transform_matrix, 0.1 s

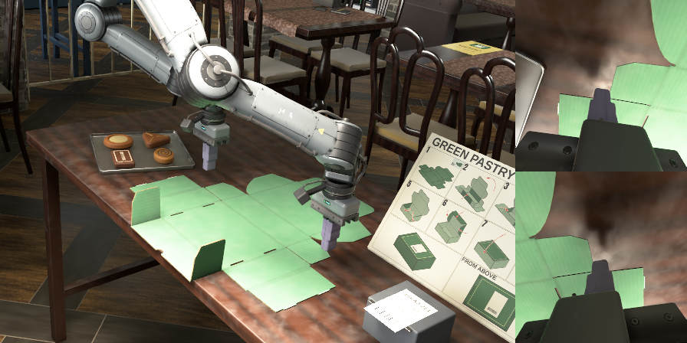R 500 -280 836, 0 0 -100, 54 -84 0, 0. L 258 98 836, 0 0 -100, 54 -84 0, 0. Base. Camera 163 -1422 1545, 13 90 -43, 99 -10 9
right matrix: 0.842 0.540 0.001 0.500 0.540 -0.842 0.004 -0.280 0.003 -0.003 -1.000 0.836; gripper: 0.000
left matrix: 0.843 0.537 0.000 0.258 0.537 -0.843 -0.002 0.098 -0.002 0.002 -1.000 0.836; gripper: 0.000
base: 0.000 0.000 0.000

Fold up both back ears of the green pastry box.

right matrix: 0.842 0.540 0.001 0.500 0.540 -0.842 0.004 -0.280 0.003 -0.003 -1.000 0.831
left matrix: 0.843 0.537 -0.001 0.258 0.537 -0.843 -0.002 0.099 -0.002 0.002 -1.000 0.830
